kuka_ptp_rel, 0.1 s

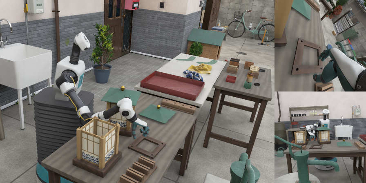R joints 58 30 84 43 -96 -39, 641 -394 851, 10 -16 -98, 79 61 -1, 57, tips 15 11 124, 24 82 125, 6 83 125, -10 40 66, -22 39 60. Torso joints 183. Base. Camera 747 -1757 1758, -10 91 -40, 99 14 8

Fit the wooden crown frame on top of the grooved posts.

PTP_REL {A1 0.65, A2 0.38, A3 0.86, A4 0.46, A5 -0.71, A6 0.61}
GRIP(56.5)
SET_torso({t1 -6.4})
